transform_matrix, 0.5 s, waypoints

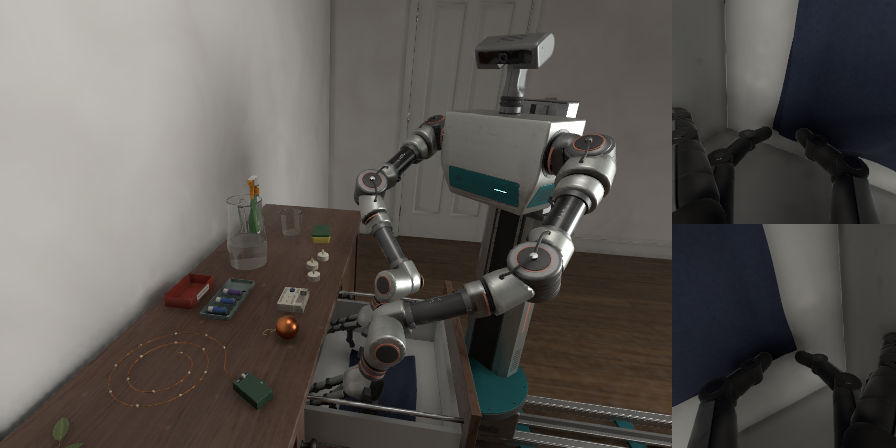R 579 21 617, 26 -22 -94, 59 -74 33, 26, tips 0 -23 145, 23 102 129, 0 21 146, -23 101 131. L 737 196 617, 26 -21 -94, -77 54 -33, 27, tips 0 23 145, 23 -101 131, 0 -22 146, -23 -103 129. Base. Camera 1091 716 1343, -48 -79 -37, -86 51 2
right matrix: 0.766 0.589 0.258 0.579 0.640 -0.736 -0.220 0.021 0.060 0.334 -0.941 0.617; gripper: 0.026; thumb: 0.000 -0.023 0.145; index: 0.023 0.102 0.129; middle: 0.000 0.021 0.146; ring: -0.023 0.101 0.131
left matrix: -0.581 -0.772 0.258 0.737 -0.814 0.541 -0.214 0.196 0.025 -0.334 -0.942 0.617; gripper: 0.027; thumb: 0.000 0.023 0.145; index: 0.023 -0.101 0.131; middle: 0.000 -0.022 0.146; ring: -0.023 -0.103 0.129
base: 0.000 0.000 0.000

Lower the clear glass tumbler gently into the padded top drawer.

right matrix: 0.766 0.589 0.258 0.584 0.640 -0.736 -0.220 0.018 0.060 0.334 -0.941 0.621; index: 0.023 0.103 0.129; middle: 0.000 0.022 0.147; ring: -0.023 0.100 0.131
left matrix: -0.581 -0.772 0.259 0.742 -0.814 0.541 -0.214 0.191 0.025 -0.335 -0.942 0.619; gripper: 0.026; index: 0.023 -0.103 0.129; middle: 0.000 -0.021 0.146; ring: -0.023 -0.102 0.130
